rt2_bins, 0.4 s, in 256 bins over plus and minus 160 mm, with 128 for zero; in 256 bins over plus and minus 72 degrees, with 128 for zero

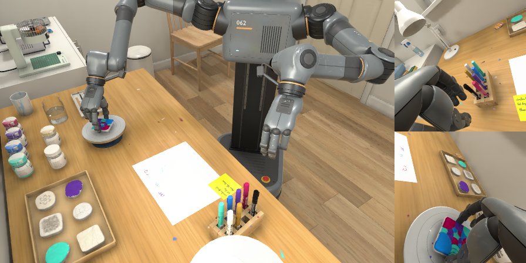R 515 -517 72, 1 1 -100, 100 -1 1, 39, tips 17 9 124, 27 84 125, 6 45 63, -14 43 56. L 668 84 205, 4 0 -100, -98 19 -4, 23, tips 17 -27 123, 25 -66 125, 6 -66 124, -13 -40 66. Camera 1234 50 708, -74 -21 -64, -24 97 -3

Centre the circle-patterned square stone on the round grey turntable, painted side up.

0 128 128 121 128 128 128 191 128 128 128 128 128 128 128 128 128 128 128 128 128 128 128 128 128 128 195 128 128 128 128 128 128 128 128 128 128 128 128
